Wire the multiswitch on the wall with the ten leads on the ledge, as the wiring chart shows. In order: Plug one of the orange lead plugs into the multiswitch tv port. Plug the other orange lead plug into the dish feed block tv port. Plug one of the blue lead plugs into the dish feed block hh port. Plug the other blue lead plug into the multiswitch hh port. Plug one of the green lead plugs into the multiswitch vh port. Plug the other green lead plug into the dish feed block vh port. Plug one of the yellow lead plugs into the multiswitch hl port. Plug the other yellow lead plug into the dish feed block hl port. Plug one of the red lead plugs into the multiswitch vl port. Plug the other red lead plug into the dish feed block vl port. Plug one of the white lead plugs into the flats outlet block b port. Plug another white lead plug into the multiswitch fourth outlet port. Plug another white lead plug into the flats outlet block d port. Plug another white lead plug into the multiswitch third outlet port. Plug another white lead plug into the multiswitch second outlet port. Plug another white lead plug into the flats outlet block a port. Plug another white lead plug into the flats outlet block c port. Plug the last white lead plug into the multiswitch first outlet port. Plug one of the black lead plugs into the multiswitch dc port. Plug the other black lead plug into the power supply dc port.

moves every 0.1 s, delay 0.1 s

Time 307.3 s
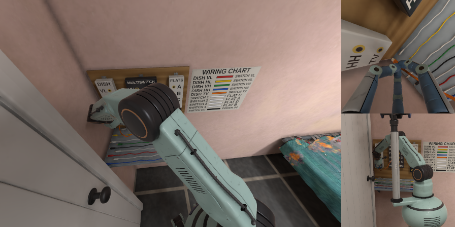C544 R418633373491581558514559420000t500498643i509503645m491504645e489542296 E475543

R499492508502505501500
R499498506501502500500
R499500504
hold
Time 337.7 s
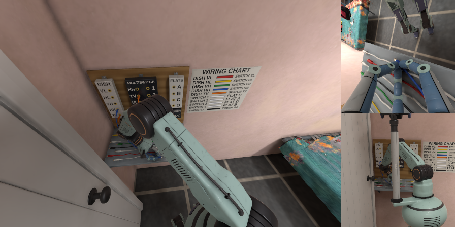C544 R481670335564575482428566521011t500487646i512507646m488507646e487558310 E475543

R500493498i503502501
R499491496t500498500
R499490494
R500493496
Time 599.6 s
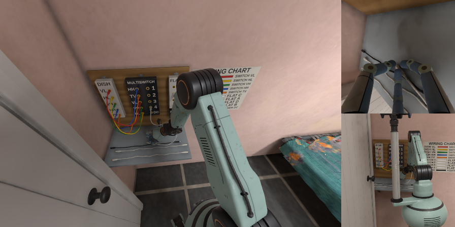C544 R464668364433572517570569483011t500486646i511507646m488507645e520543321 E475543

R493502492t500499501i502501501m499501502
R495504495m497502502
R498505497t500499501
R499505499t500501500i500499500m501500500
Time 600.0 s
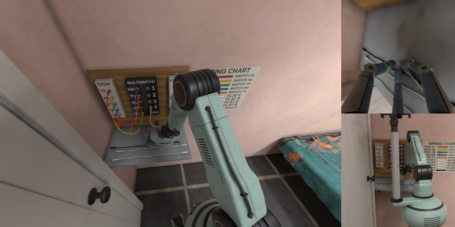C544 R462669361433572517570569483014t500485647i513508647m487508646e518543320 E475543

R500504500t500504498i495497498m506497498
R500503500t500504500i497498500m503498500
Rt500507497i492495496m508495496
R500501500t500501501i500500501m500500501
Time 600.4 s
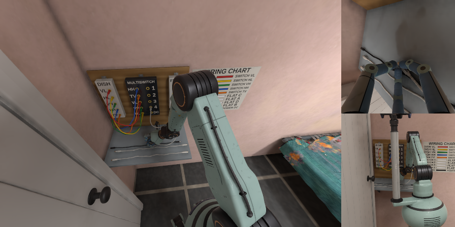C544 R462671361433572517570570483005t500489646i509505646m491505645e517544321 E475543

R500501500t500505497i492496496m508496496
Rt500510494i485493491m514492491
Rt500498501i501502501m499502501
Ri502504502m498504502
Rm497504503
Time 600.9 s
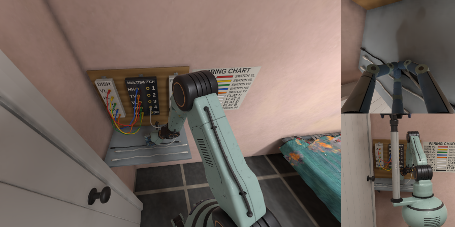C544 R462671361433572517570570483001t500491645i508503645m492503645e517544321 E475543

Ri502504502m498503502
R500500501
R500500502
R501500504i500499500m501500500
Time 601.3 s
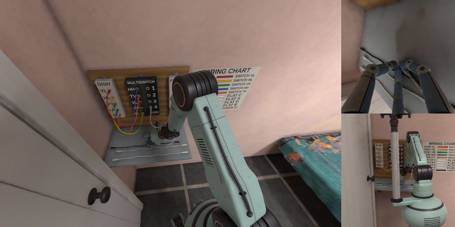C544 R462671361433572517570569483008t500489646i510507647m489506647e517544321 E475543

R502500507
R502500508i499499499m501500499
R502500508m501500499
R502500508
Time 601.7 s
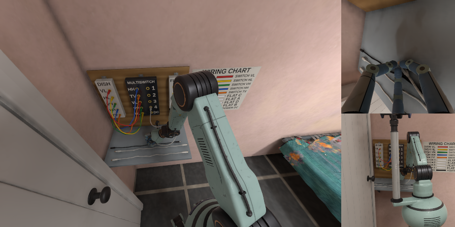C544 R463671364433572517570569483007t500489646i510506647m490506647e518545322 E475543

R502500508
R502500507i499499500
R501500506
R501499505t500496500i503501500m497502500
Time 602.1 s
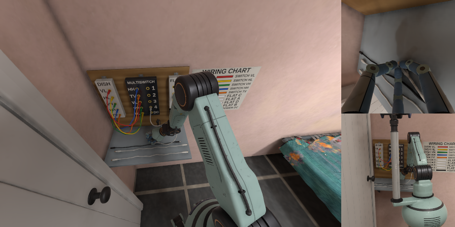C544 R464671367433572517570570483007t500489646i510506647m490506647e519546323 E475543

R501499503
R501498501t500494500i505503500m495503500
R502497500i504503500m496503500
R505496499t500497500m497502500
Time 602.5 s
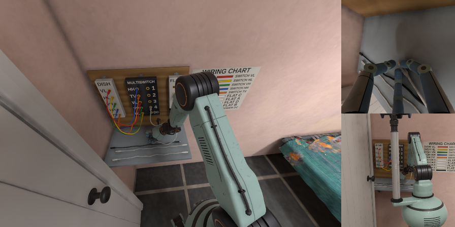C544 R464670368433572517570570483016t500484646i514508647m486508646e520546323 E475543

R507496498
R507496498
hold
hold
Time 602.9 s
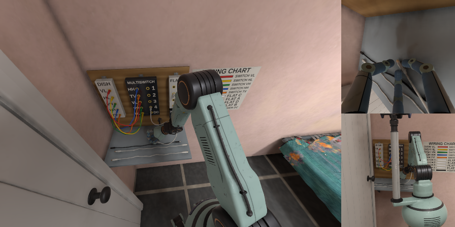C544 R467668368432572517570570483020t500482646i516509647m484509646e521544322 E475543

hold
hold
hold
hold
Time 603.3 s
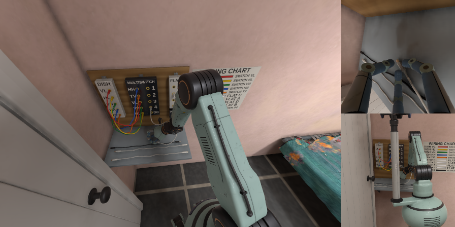C544 R467668368433572517570570483020t500482646i516509647m484509646e521544322 E475543

hold
R500501497499502500500t500502500i499499500m501499500
R501502494499504500500t500503499i495497498m504497498
R501504495500503500500t500501500i499499500m500499500
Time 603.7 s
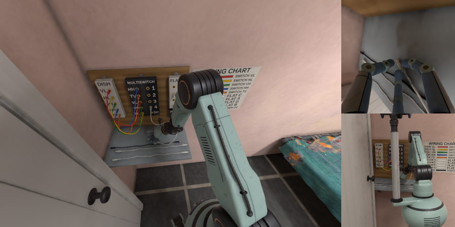C544 R467669367433572518569569481019t500483646i515509647m485509646e521544322 E475543

R500506497500502500500t500504498i494496497m506496497
R500507499t500499501i501500501m499501501
R500506500t500503501i497498501m503499501
R500503500
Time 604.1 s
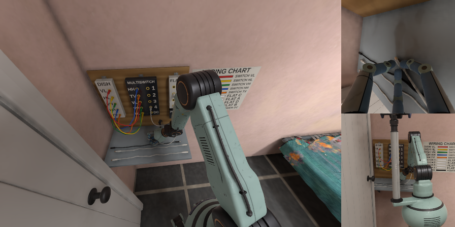C544 R467671366433572519569569479013t500485646i512507646m488507645e520545323 E475543

R500502500t500505500i496498500m501500500
Rt500505500i499500500m498501500
Rt500505500
Rt500505500
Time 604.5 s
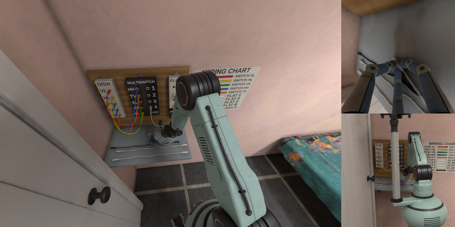C544 R467672366433572519569569479009t500490647i511505647m487506646e520546323 E475543

Rt500505500
Rt500505500
hold
Rt500506497i491496496m508497497
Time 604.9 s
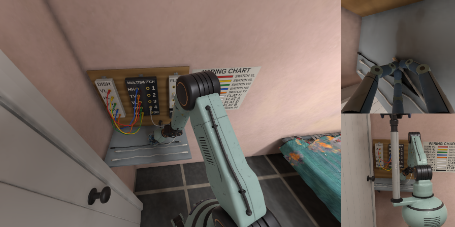C544 R467672366433572519569569479006t500495648i511506647m486507646e520546323 E475543

Rt500506496m509496496
Ri491495496m508496497
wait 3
R500500500
R500499500
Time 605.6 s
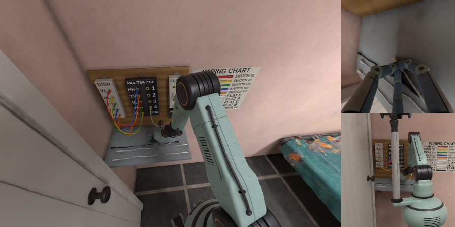C544 R467672366433572519569569479002t500496646i509504647m489505646e520545323 E475543

R500498500
hold
Rt500506497i492496495m506498497
Ri491495495m507497497
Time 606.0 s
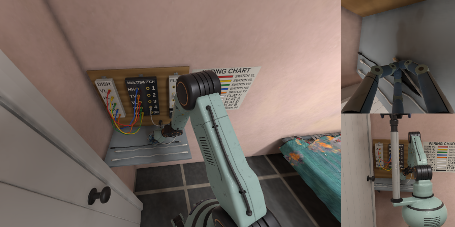C544 R467671366433572519569569479001t500496646i509504646m490505645e520545323 E475543

Rt500507496i490495494m508497496
hold
Rt500502498i493497496m505498497
R500499500t500493500i501501499m499502500
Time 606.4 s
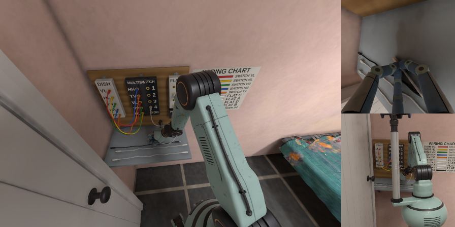C544 R467671366433572519569569479001t500496646i509505646m490505645e520545323 E475543

Rt500487501i506504500m495504501
Rt500487501i507505500m495505501
Ri506504501m495504501
Rm498502501
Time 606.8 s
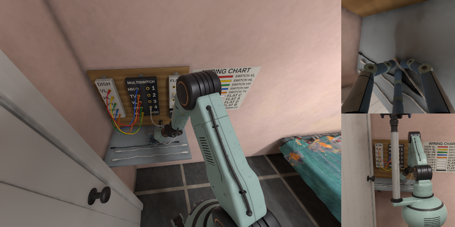C544 R467671366433572519569569479018t500483647i515508646m485509646e520545323 E475543

hold
hold
hold
R499499500
R498499501t500505500i496498500m505497500
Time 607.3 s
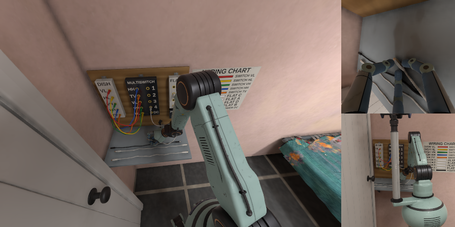C544 R467671366433572519569569479020t500482647i516509646m484510647e520545323 E475543

R498501501
Rt500505500i496498500m505497500
Rt500505500i496497500m505496499
Rt500505500i496497500m505497499
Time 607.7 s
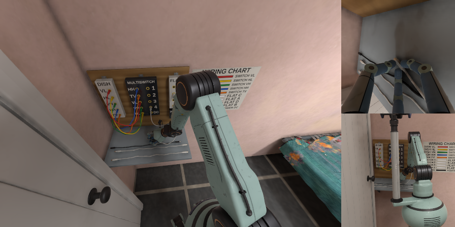C544 R466671366433572519569569479011t500487647i512507647m489507647e520545323 E475543

Rt500505500i495497500m505497500
Rt500505500i499500500m501500500
Rt500505500i500501499
Rt500506496i489494493m511494493
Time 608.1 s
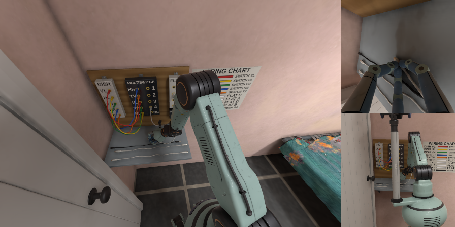C544 R466671366433572519569569479004t500493647i511505648m491505648e520545323 E475543

Rt500515489i476487483m524487483
Rt500518486i472485479m528485478
Rt500511493i480491488m520490487
Rt500519487i470486476m530485475
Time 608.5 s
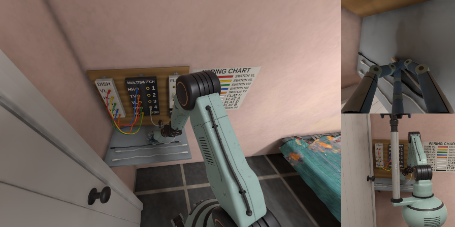C544 R466671366433572519569569479000t500496644i509502646m491503646e520545323 E475543

Rt500524481i464482466m536481465
hold
Ri464482467
R500497498
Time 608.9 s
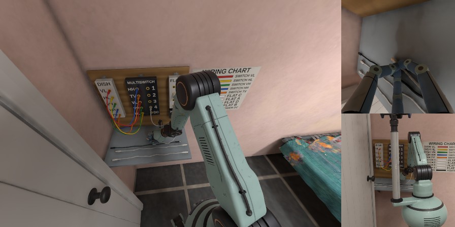C544 R466671366433572519569569479000t500497643i509502646m491502646e520545323 E475543

R501494494499501500500t500523483
R502492482497502501500
R503491469495504502500
R504492458493506502500
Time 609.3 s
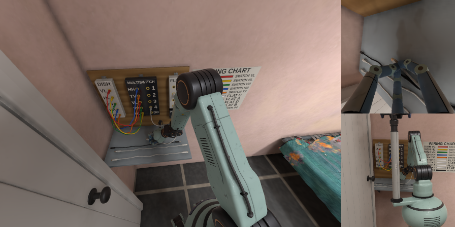C544 R467668360433572519568569475000t500497643i509502646m491502646e520541319 E475543

R504493450492507501500
R502490448491507500500
R499485450490508499500
R494475456489510498500
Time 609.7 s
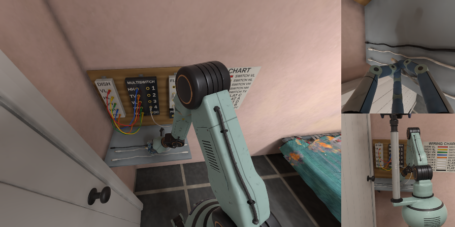C544 R468664339434573518563566460000t500497643i509502646m491502646e519532308 E475543

R490466465490511498500
R491457478491513499500
R495452489492514499500
R502449500494515500500
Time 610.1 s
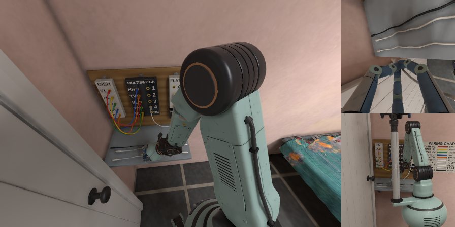C544 R465648326439577519555558439000t500497643i509502646m491502646e526517287 E475543

R508450509496516502500
R514453516497517504500
R517457521498517505500
R517459527498518505500
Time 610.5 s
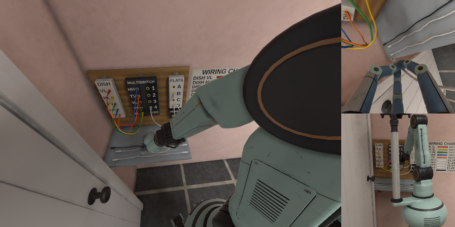C544 R469627331442576529536556425000t500497643i509502646m491502646e540510268 E475543

R515461531498518505500
R511465537499517505500
R506469542499517505500
R501476547499516505500
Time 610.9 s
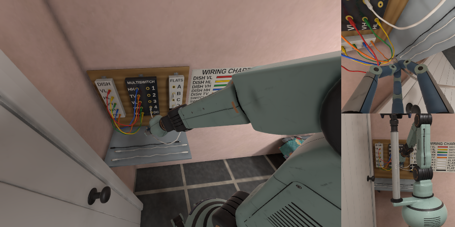C544 R475610346445572542511556418000t500498643i509502646m492503646e544509263 E475543

R497483550499515504500
R494491552498515503500
R492499551498513503500
R491505546499510503500
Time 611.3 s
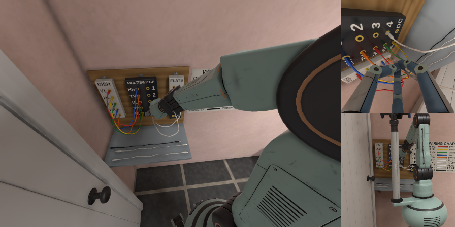C544 R474604368452571551490553416000t500498643i509502646m492503646e538511274 E475543

R492508539499508502500
R495506525500505501500
R498502512500502500500
R499500504500501500500
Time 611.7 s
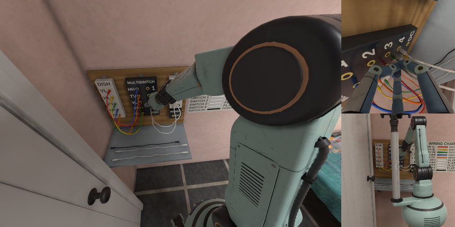C544 R472607382455571554481552417000t500498643i509502646m492503646e533514283 E475543

hold
hold
R500500500
hold
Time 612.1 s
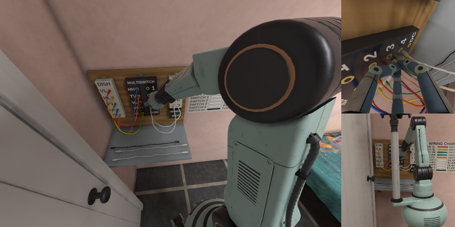C544 R472607383455571555480552417000t500498643i509502646m492503646e533514284 E475543

hold
R499500502498502503500
R499500504496503506500
R499501505496503507500
R499501505497503506500
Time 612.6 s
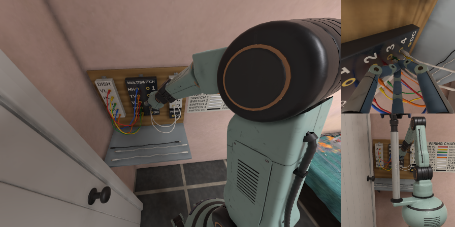C544 R472607384453570553475547416000t500498643i509502646m492503646e533515285 E475543

R499500505499502505500
R500499505
R500500504501500501500
R499501504501500501500
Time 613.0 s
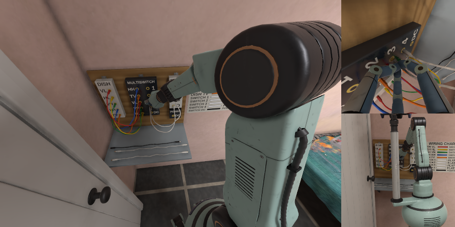C544 R471607386450568553470544416000t500498643i509502646m492503646e532516287 E475543

Rt500522483
Ri464482466
hold
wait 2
R499499506502501501500
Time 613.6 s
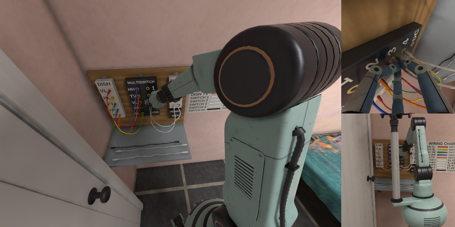C544 R471607387450567554470545416000t500498643i509502646m492503646e532516287 E475543

R498499509
R498500511503502500500
R498500512503502500500
R498500511
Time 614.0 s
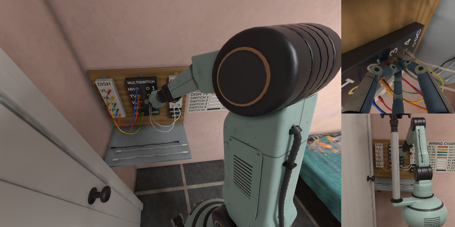C544 R471607389450566557468547418000t500499643i509503646m492504646e532516289 E475543

R499499508502501500500
hold
hold
hold
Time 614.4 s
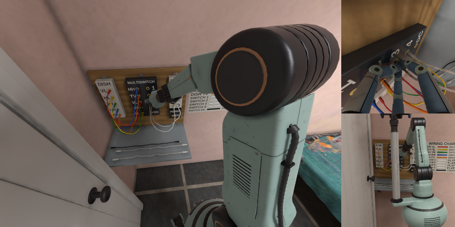C544 R471607390450565558468548418000t500500642i509504646m492505646e532516289 E475543

R499500502
R500500497
R500500497
hold
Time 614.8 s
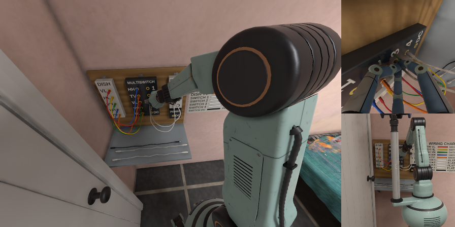C544 R471607388450564558467548419000t500499643i509502646m492503646e532516287 E475543

hold
Rt500519486i467484470m533482470
Rt500507495i479491485m521490485
Rt500493502i496501497m503499497
Rt500489503i502505500m497504500
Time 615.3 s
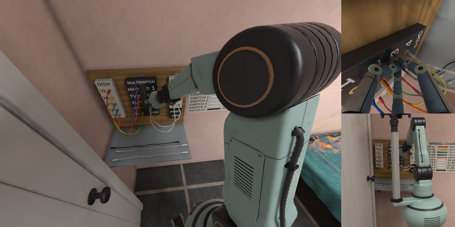C544 R471607388451564558467548419000t500497643i509502646m492503646e532516287 E475543

Rt500491503
R500500499m498504501
Ri501503501m498502501
Ri501503501
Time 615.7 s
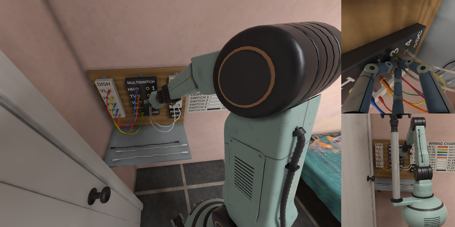C544 R471607388451564558467548419010t500487647i512506646m489506647e532516287 E475543

hold
hold
R500500498t500498500i502503501m498501500
R501499496t500496500i504504500m497502500
R503496495t500496500m497502500
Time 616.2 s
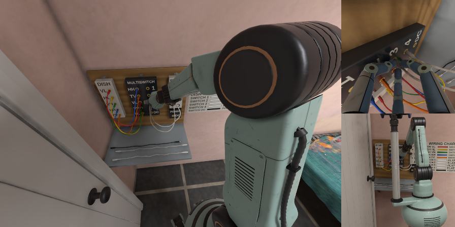C544 R471607387451564558467548419015t500485647i514509647m487507647e533515286 E475543

R505495495t500495500i504502500m496503500
R505494495t500495500i504501500m495503500
R504493492500499500500m496502500
R504489481501496499500
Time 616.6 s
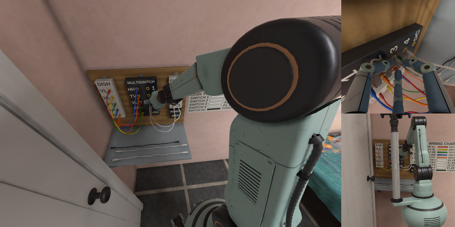C544 R473604384450564558468548419026t500479647i518511647m482510647e534514282 E475543

R505485468503493498500
R503487456505489497500
R500494451506486497500
R496503450505483496500
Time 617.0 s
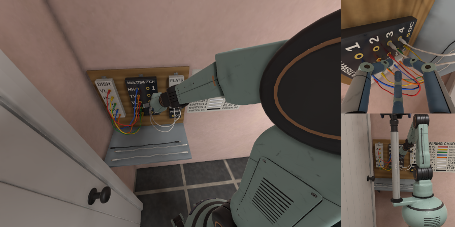C544 R474599367444562555482555419027t500479647i519511647m481511647e541510268 E475543

R492512452505482496500
R489521456505481496500
R486527459504481495500
R483531462504481495500
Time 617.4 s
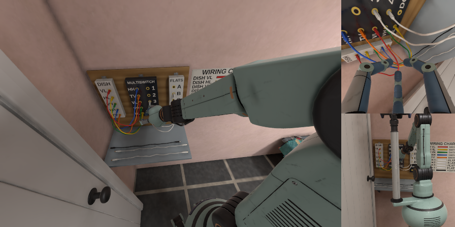C544 R469607346435563543508562422027t500479647i519511647m481511647e543509264 E475543

R481534466504482495500
R479537468504482495500
R478539470504481495500
R477541473505481496500
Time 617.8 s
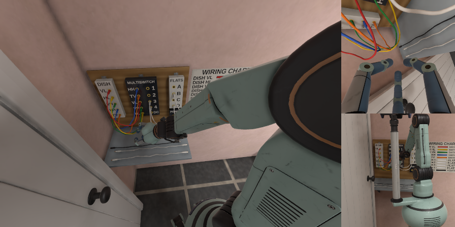C544 R460622332430566529534565432027t500479647i519511647m481511647e536511273 E475543

R476541476505482496500
R475544477505482496500
R475544481506483496500
R474544485506483497500
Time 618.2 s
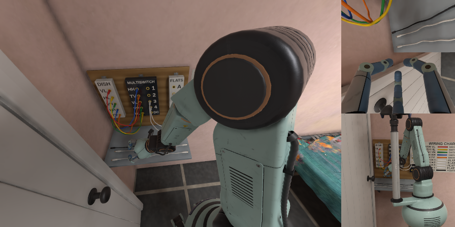C544 R449641322429568516554568450027t500479647i519511647m481511647e521519287 E475543

R473544488507483497500
R469542496508483497500
R465536504508483498500
R462527514509485498500
